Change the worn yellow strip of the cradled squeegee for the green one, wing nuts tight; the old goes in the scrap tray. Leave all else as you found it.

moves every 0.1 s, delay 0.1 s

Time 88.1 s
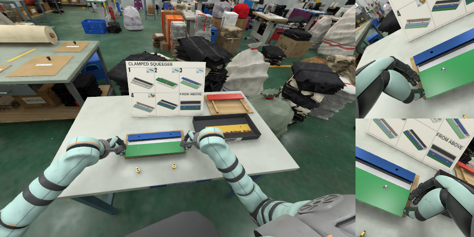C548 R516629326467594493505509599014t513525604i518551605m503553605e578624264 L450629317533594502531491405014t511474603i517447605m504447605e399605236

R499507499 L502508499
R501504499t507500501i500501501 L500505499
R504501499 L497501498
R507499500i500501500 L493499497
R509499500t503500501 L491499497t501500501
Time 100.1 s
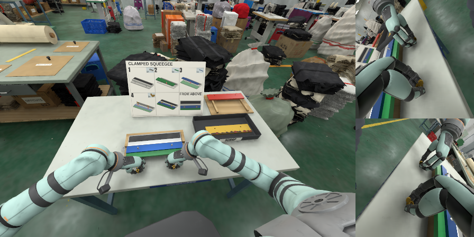C548 R504638305500600500400500505007t513530604i518550605m503549605e592612279 L466638300500600500413499451007t513472604i518452605m503452605e395599238

hold
hold
R500493499 L500491499
R500486499 L500483499
R500479499e499494510 L500473499
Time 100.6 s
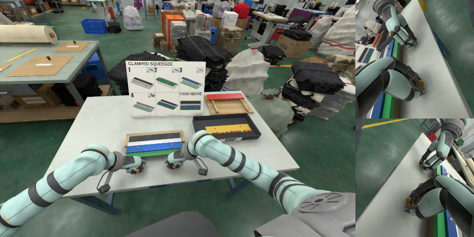C548 R504637305500600500400500505007t513530604i518550605m504549605e592612280 L466637300500600500413500451007t513472604i518453605m503452605e395599238

R500474501500501500500e499492513 L500466502500502500500
R500474506500502500500 L499471510500507500500
R499477513500502500500 L498480518500513500500
R497483520500503500500 L497489523499516500500t500494498
R496489525500505500500 L497495525499517500500t500493498i500504499
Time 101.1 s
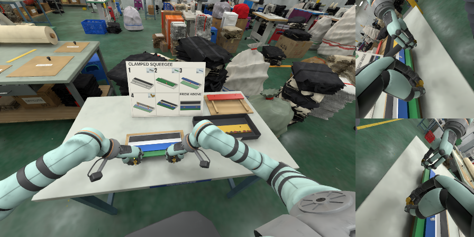C548 R504626308500600500400500507007t513530604i518550605m504549605e592607288 L466624304499600500408499460007t513472604i518453605m503452605e393590247

R496494527500505500500 L497498526500518500500t500492498m501503499
R497497527500505501500e490499508 L497499524501518500500
R497499524501505501500t501507499i499496499e490502505 L497500521501515500500i499505498
R497501520501504500500t501508498e491501505 L498501517501512500500
R498500512m500496499 L499500509500507500500
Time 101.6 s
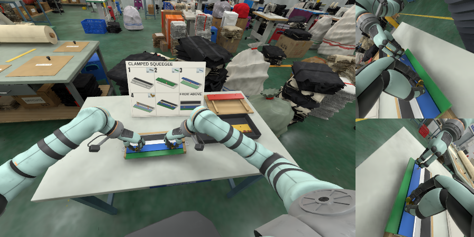C548 R502623322500600500401500516007t513529604i518550605m504549605e587605293 L464623318500600499400500491007t513472604i518453606m504452606e400585259

Ri500495499 L499499502500503500500
Rt500507498i500496499m500497499 Lt500494499i500503499
Lt500495499
Rt500505499
Lt500494498
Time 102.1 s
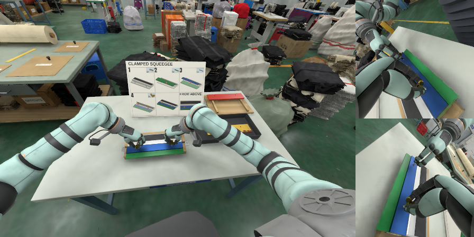C548 R501623326500600500402500518007t513530605i518550606m504549605e586605294 L463623320500600499400500499007t512472605i518453605m504452606e403585261

R500500499 L501499500
Rt500506498i500497499 L502501499
R500500499 L501501499
hold
R500500499 L500499499
